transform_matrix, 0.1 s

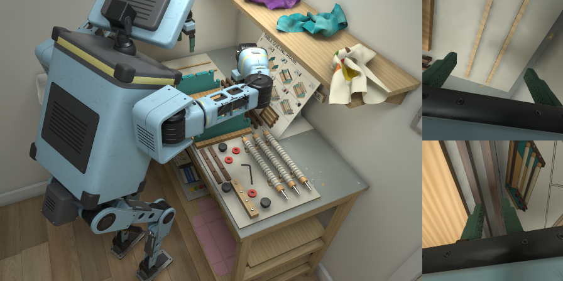R 620 -139 64, -1 0 -100, 92 -39 -1, 30. L 624 216 171, 0 0 -100, 29 96 0, 110. Base. Camera -424 -800 992, 55 44 -71, 65 -76 3
right matrix: 0.390 0.921 -0.010 0.620 0.921 -0.390 0.000 -0.139 -0.004 -0.009 -1.000 0.064; gripper: 0.030
left matrix: -0.956 0.295 0.000 0.624 0.295 0.956 0.000 0.216 0.000 0.000 -1.000 0.171; gripper: 0.110
base: 0.000 0.000 0.000

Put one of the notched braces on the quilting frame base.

right matrix: 0.434 0.901 -0.005 0.624 0.901 -0.434 -0.004 -0.146 -0.006 -0.003 -1.000 0.059
left matrix: -0.956 0.295 0.000 0.624 0.295 0.956 -0.001 0.216 -0.001 0.000 -1.000 0.171
